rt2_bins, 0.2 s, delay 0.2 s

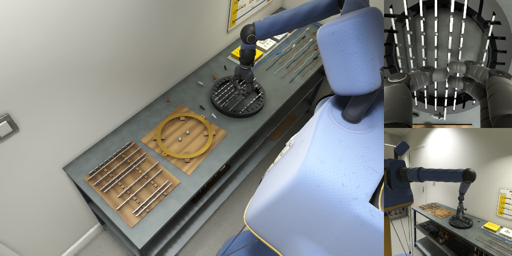R 598 -510 61, 1 -3 -100, -100 4 -1, 0, tips 0 -10 158, 15 9 161, -15 9 161. Camera 45 555 1233, 40 -47 -79, -76 -65 0

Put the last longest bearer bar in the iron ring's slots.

0 128 129 126 129 128 128 255 128 128 128 128 128 128 128 128 128
